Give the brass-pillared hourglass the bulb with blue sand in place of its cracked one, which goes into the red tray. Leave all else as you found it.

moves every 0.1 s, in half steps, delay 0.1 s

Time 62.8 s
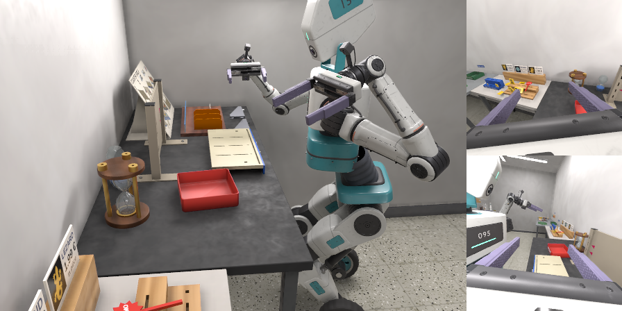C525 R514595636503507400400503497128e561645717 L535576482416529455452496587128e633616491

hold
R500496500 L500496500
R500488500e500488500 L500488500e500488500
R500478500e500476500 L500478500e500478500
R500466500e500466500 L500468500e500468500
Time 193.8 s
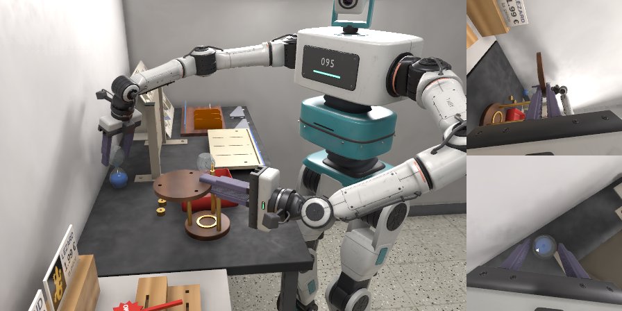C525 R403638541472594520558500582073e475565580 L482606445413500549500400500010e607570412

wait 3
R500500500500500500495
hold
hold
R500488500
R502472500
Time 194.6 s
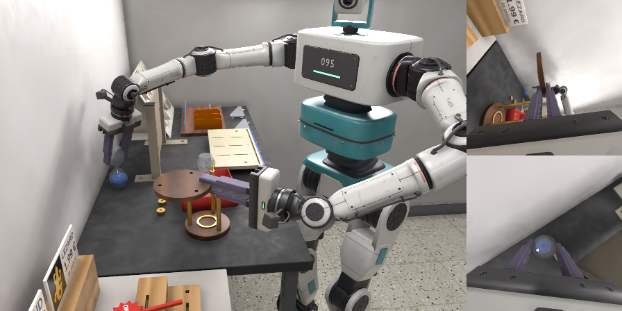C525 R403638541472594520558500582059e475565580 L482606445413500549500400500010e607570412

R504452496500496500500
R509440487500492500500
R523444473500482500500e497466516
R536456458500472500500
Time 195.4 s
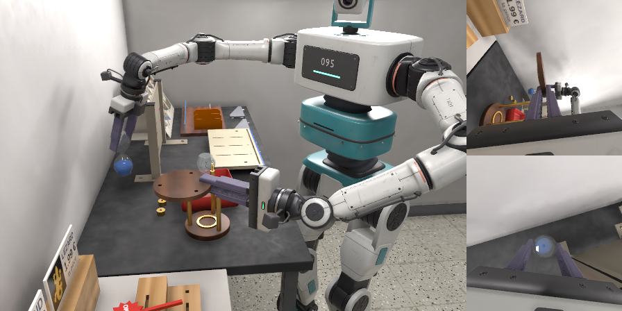C525 R413619528467594510530500595059e474556585 L482606445413500549500400500010e607570412

R543470446500464500500
R543472446500464500500
R543470450500464500500
R545468453498464498500
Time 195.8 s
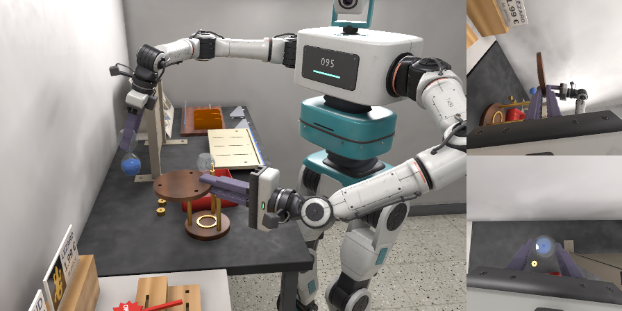C525 R422613516466594501503499600059e474554585 L482606445413500549500400500010e607570412

R550466457498464498500
R550466461500464500500
R552464465500464500500
R554462467500464500500
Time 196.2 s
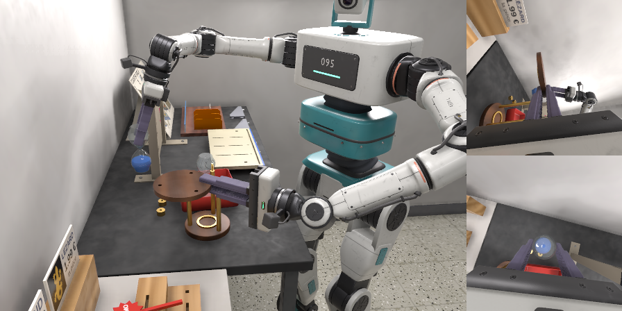C525 R433606507467594492475500597059e474551585 L482606445413500549500400500010e607570412

R556462471500464500500
R558462471500462498500
R558464471500464498500
R558468469500464500500
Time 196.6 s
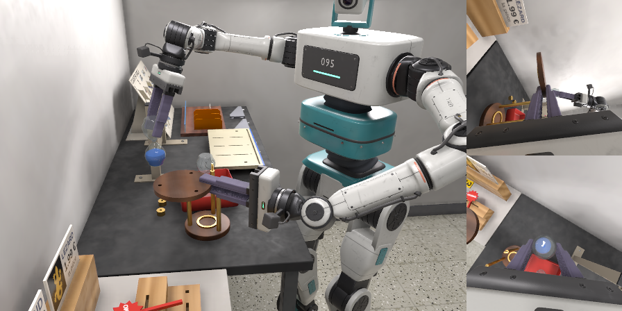C525 R446597500471594483449500586059e475548586 L482606445413500549500400500010e607570412

R560470467500464500500
R560472467500464500500e503484488
R562474464500464498500e503486488
R562476464500464498500e503490484
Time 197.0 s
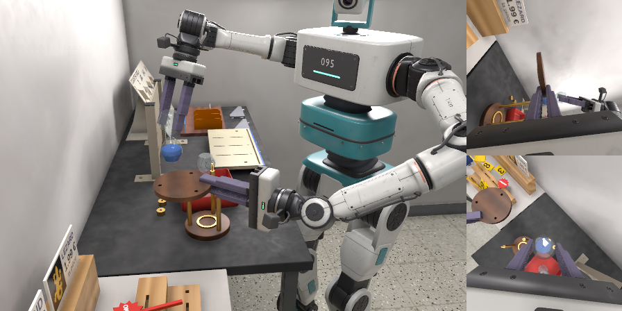C525 R459591493476594475427500569059e475545583 L482606445413500549500400500010e607570412

R562476464500464500500e505488476
R562476464500464500500
R564476464500464500500
R560480469500466500500
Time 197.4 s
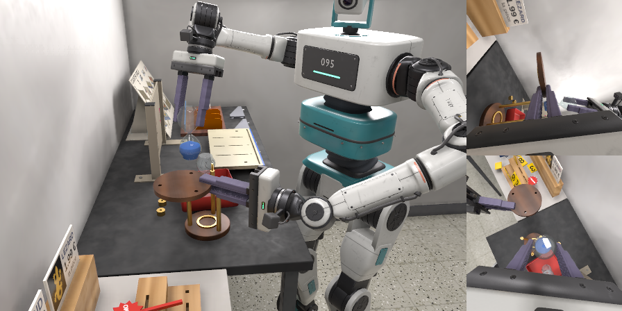C525 R473586485484594470411500546059e476542578 L482606445413500549500400500010e607570412

R545502475498474498500
R529526484498482498500
R512536493
R504528498500498500500
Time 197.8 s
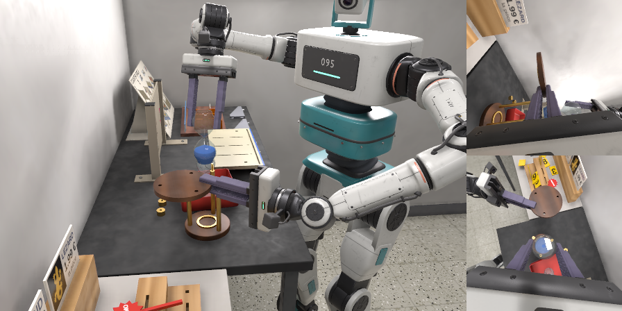C525 R482588480490594467404500530059e477543574 L482606445413500549500400500010e608570412

R500516502
hold
hold
hold
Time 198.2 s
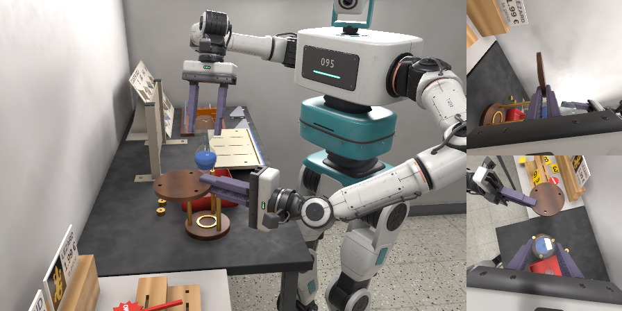C525 R482591480490594467404500529059e476545575 L482606445413500549500400500010e608570412

R500510500
R500524500
R500548500
R500570500
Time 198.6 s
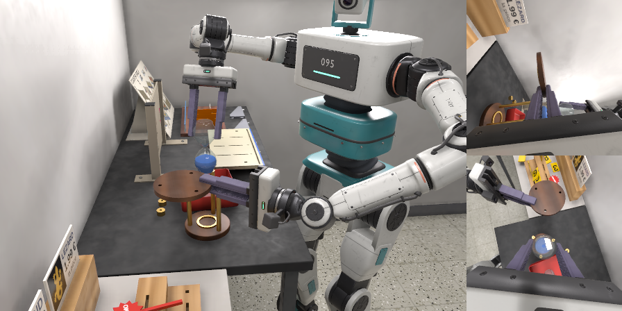C525 R482595480490594467404500530059e476547575 L483606445413500549500400500010e608570412

R498588500
R498596500
R500598502
R500594502
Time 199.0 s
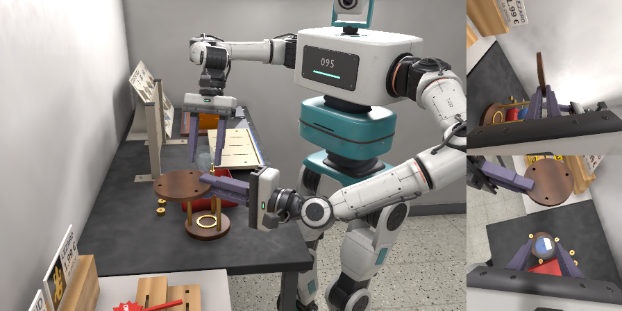C525 R481614480490594467404500530059e475556576 L482606445413500549500400500010e608570412

R500576500
R500558500e502522498
R502538500e502514496
R502524500e500508502
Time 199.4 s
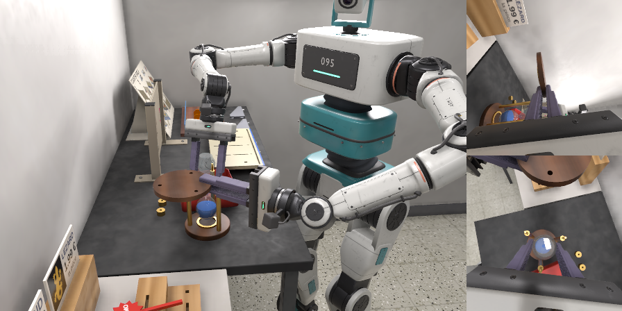C525 R481630480490594467404500530059e475564577 L482606445413500549500400500010e607569412

R500520502
R498514502500500500514
R500508500
hold
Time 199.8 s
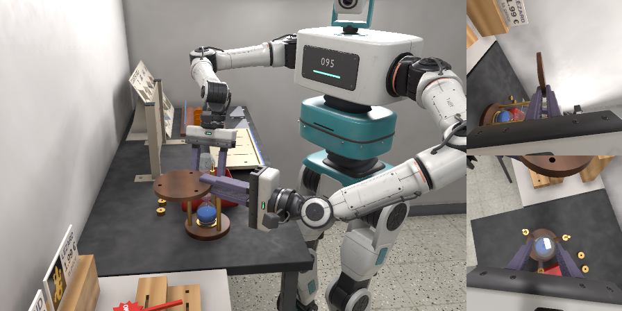C525 R481634480490594467404500529059e475566577 L482606445413500549500400500010e607570412

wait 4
R500500500
hold
hold
R500488500
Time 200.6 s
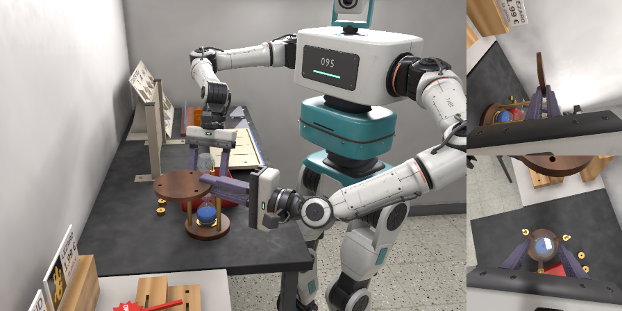C525 R481634480490594467404500529073e475566576 L482606445413500549500400500010e607570412

R500474500
R500450500
R500430502
R496416502502500500500
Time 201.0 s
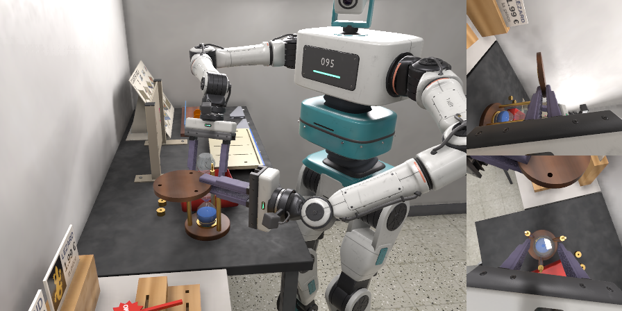C525 R481626480490594467404500530073e475563577 L482606445413500549500400500010e607570412

R488414505504500500467
R459442518512500497500
R428478534520500493500
R412496541524500491500
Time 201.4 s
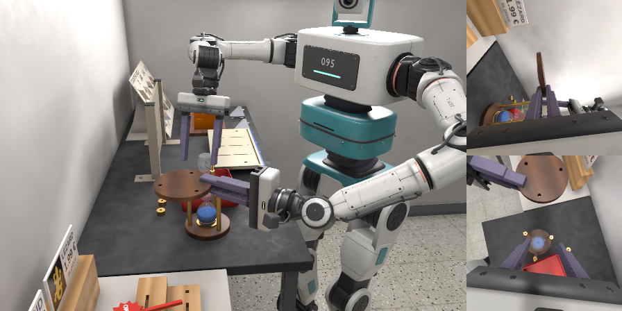C525 R475612483492596473404500529073e475555576 L483606445413500549500400500010e607570412

R408502541526500493500 L500500502
R408508541526500495500 L503500510
R414518539524496495500 L505500522
R430544532520490497500 L511500545
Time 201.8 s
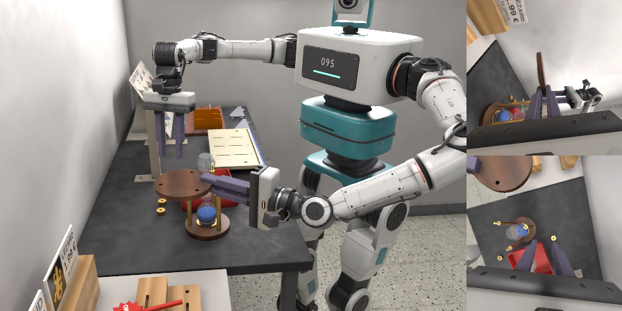C525 R455612493499600491404501529040e476553572 L483606446413500549500400500010e608570412

R449572523514486499500 L516502567
R473590512506482502500 L521502583
R490600505502480502500 L523502593e522544507
R500600500500480502500 L523502597e521558513
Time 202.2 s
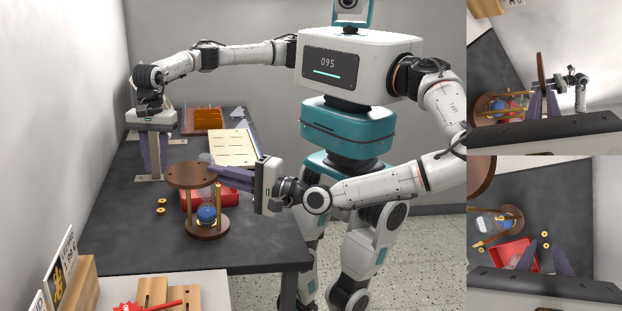C525 R446629497501600500402501517040e477559565 L486606462412500548500400500010e611574412

R500596500500482502500 L523504595e519566519
R500584500500486502500 L521506583e515568523
R500568500498490500500 L518512567e514566527
R500548500 L510520541500502502500e507548522
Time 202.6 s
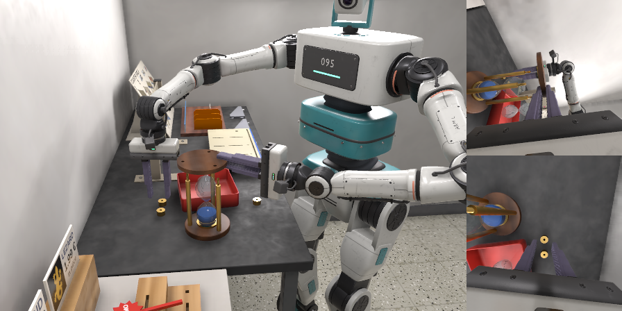C525 R446648497500600500400500505040e478569563 L491608481412500548500400500010e616588416

R500530500 L505526520e499524512
R500516500 L500528506e496508504
L500524502e496504502
R500500500 Le498502500
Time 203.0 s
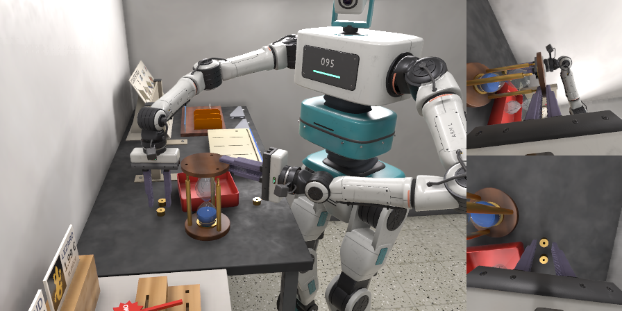C525 R446654497501600500400501504040e479572563 L492614485413500549500400500010e616595419

hold
L500500500
hold
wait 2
L500502500
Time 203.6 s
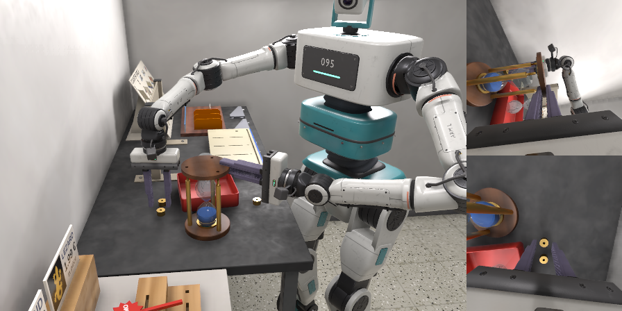C525 R446654497500600500400500504040e479572563 L492615485413500549500400500010e616595419

L500504498
L500508498
L500510500
L500510500
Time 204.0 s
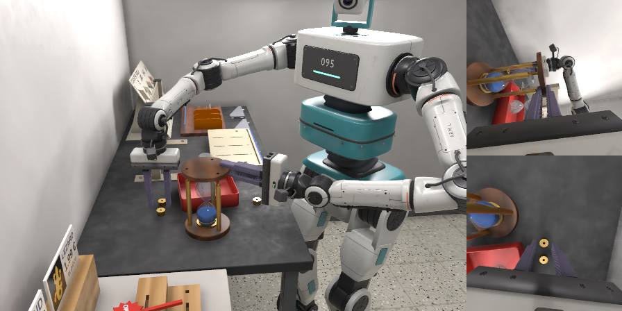C525 R446654497500600500400500504040e479572563 L492616485413500549500400500010e616595419

L500510500
L500510500
L500510500
L500510500
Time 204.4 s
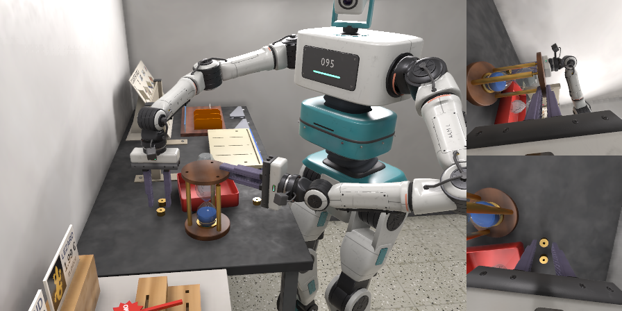C525 R446654497500600500400500504040e479572563 L492619485413500549500400500010e615596420

L500510500
L500510500
L500510500
L500506500
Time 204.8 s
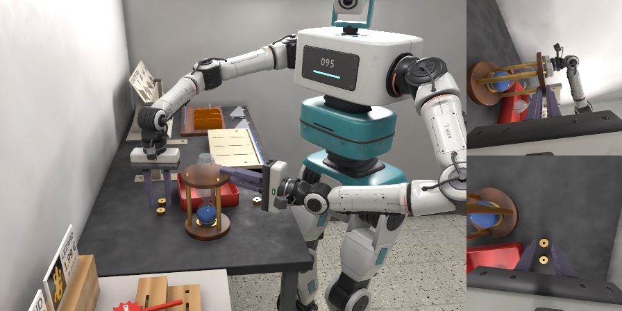C525 R446654497500600500400500504040e479572563 L492621485413500549500400500010e615596420

L500502500
hold
hold
R500506500
R502514500
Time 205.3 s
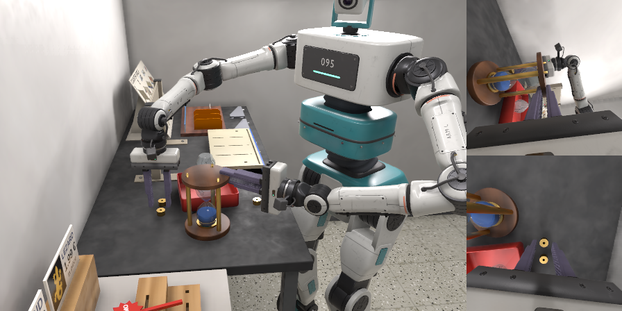C525 R446654497500600500400500504040e479572563 L492622485413500549500400500010e614596420

R502522500
R500526500
R500522500
R500516500
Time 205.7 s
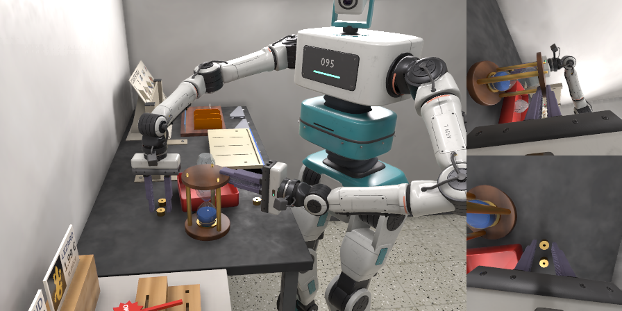C525 R446659497501600500400501504040e480575562 L492622485413500549500400500010e614596420

hold
hold
R500500498500500500461
hold
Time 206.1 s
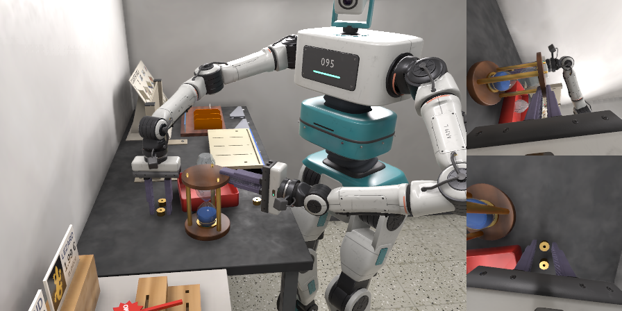C525 R446661497501600500400501504040e480576562 L492622485413500549500400500010e614596420

R500500500
hold
hold
hold
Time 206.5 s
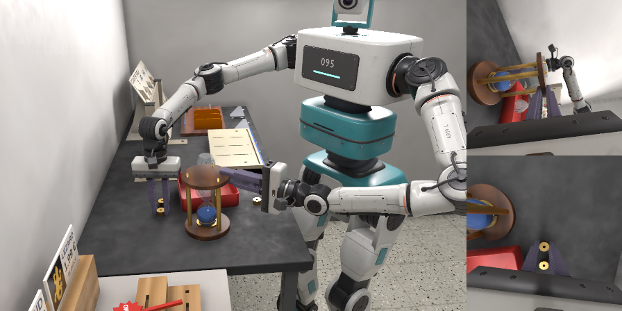C525 R446661497501600500400501504024e481576561 L492622485413500549500400500010e614596420

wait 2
R500488500
R500472500500498502500
R500452500500494500500
R502434500500484500500
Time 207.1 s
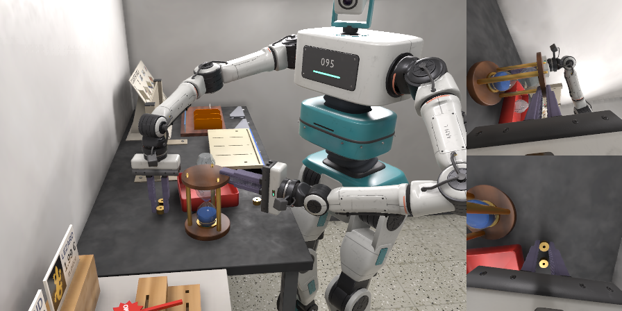C525 R446658497500600500400500503024e480574562 L492622485413500549500400500010e614596420

R502422498500458500500
R504418498502430500500
R504416500502412498500
R502416500500404498500
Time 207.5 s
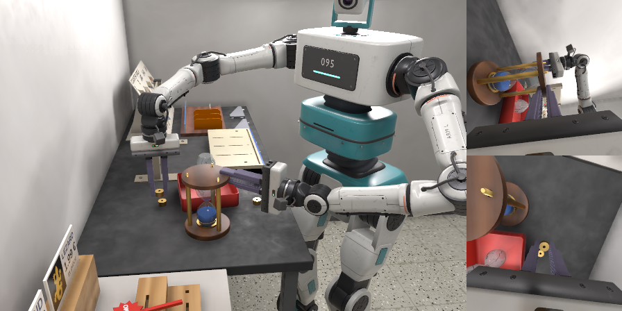C525 R447642496500600500404500472024e478566565 L492622485413500549500400500010e614596420

R502416500500402500500
R504418498500402500500
R510424493500400500500
R515434489500400500500
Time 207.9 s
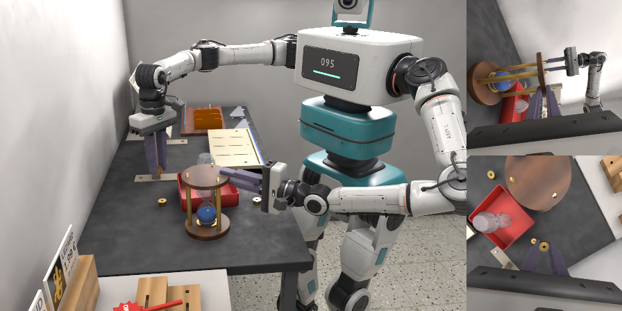C525 R447623496500600500447500415024e477557565 L492622485413500549500400500010e614596420

R525450481500400500500
R536466470502400500500
R548482461502402500500
R556492455500402500500
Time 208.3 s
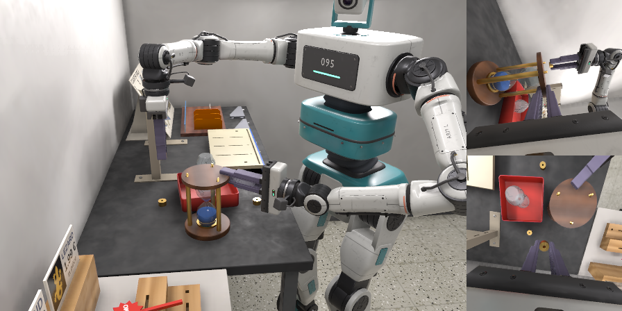C525 R453612492500600500521500402024e478552562 L492622485413500549500400500010e614596420

R559498453500400500500
R558502455500404498500
R548508461500420498500
R535514472498442500500
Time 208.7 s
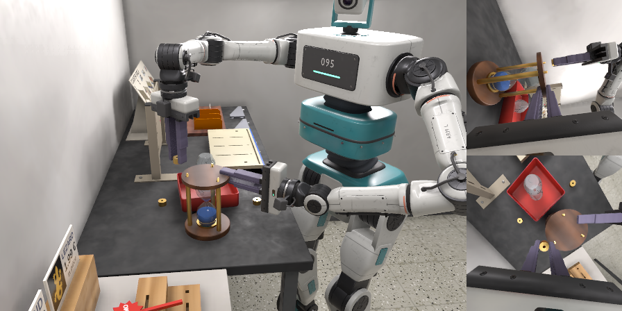C525 R465611482500600501581500442024e482552555 L492622485413500549500400500010e614596420

R519520485498468500500
R506522496
R500514500500498500500
hold
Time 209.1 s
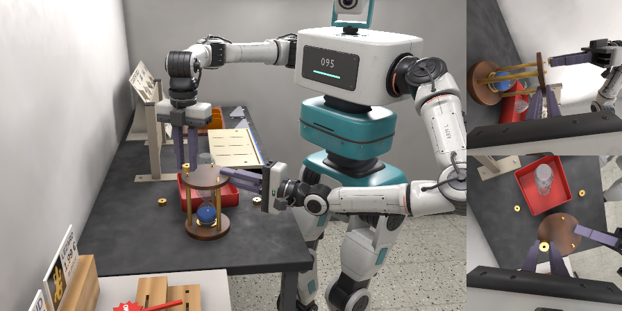C525 R470615478500600500594500467024e483554552 L492622485413500549500400500010e614596420

hold
hold
R500504500
R500508500
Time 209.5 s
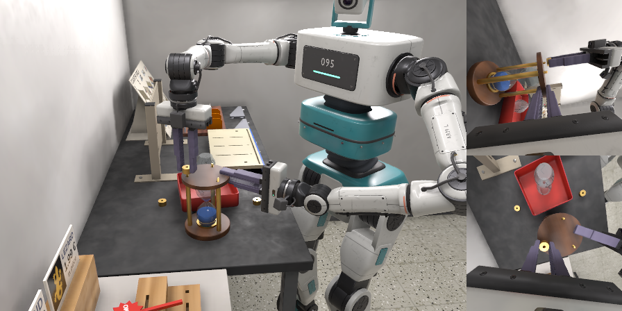C525 R470616478500600500595500467024e483554552 L492622485413500549500400500010e614596420

R500510500
R500510500
R500510500
R500508500
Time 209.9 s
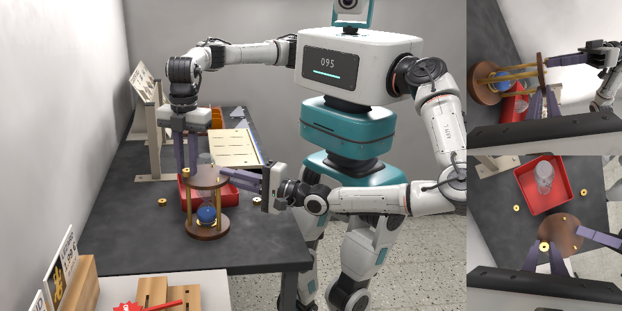C525 R470618478500600500594500467024e482555552 L492622485413500549500400500010e614596420

R500504500
hold
hold
R498504500500546498500
R500504500500592500500
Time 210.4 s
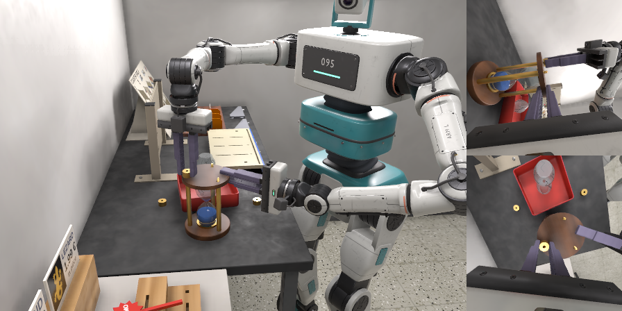C525 R470618478500600500594500467024e483555552 L492622485413500549500400500010e614596420

R500504502500610500500
R498504502500612500500
R498504502500612498500
R500502500500610500500
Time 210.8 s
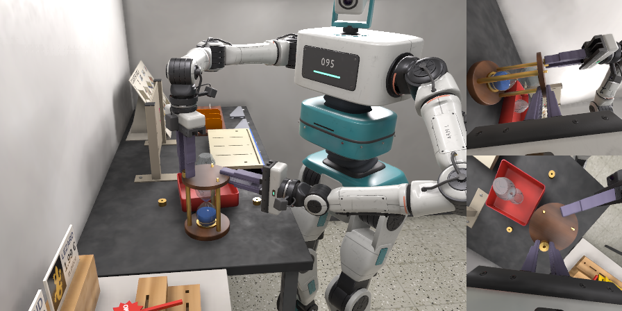C525 R470618478500600500547500412024e483555552 L492622485413500549500400500010e614596420

R500502500500610500500e500494502
R500502502500612500500
R500502502500610500500
R500502500500610500500
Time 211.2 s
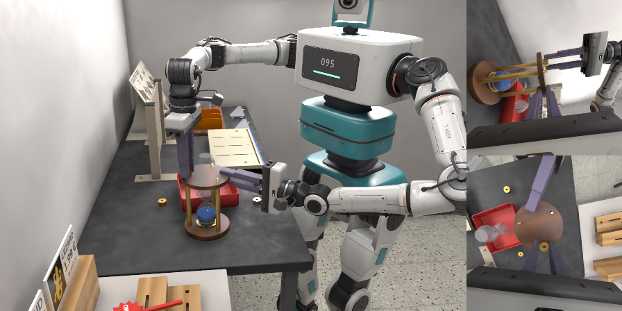C525 R470618478500600500465500406024e483554552 L492622485413500549500400500010e614596420

R500502500500610500500
R500502500500610500500
R502502500500610500500
R502502500500610500500
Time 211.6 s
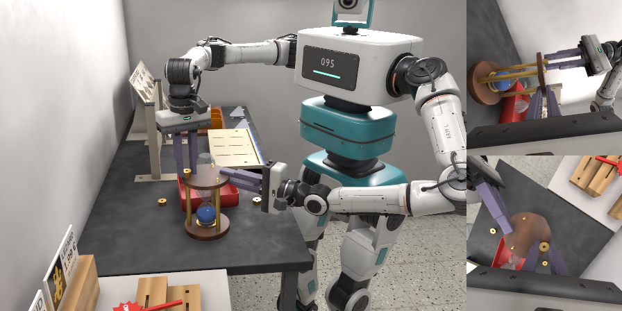C525 R470618478500600500407500463024e483554552 L492622485413500549500400500010e614596420

R502502502500610500500
R502502500500610500500
R502502500500610500500
R502502500500610500500
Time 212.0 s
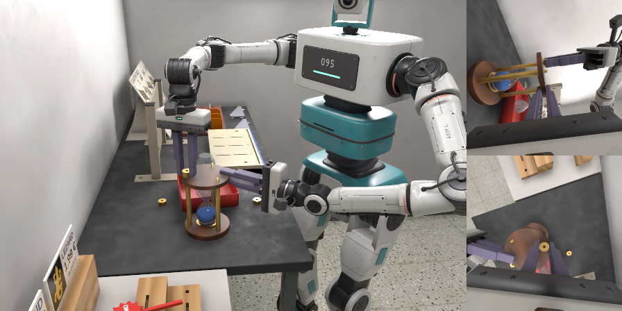C525 R470618478500600500410500544024e482554552 L492622485413500549500400500010e614596420

R502502500500608500500
R502502500500608500500
R502502500502610500500
R504502498502610500500
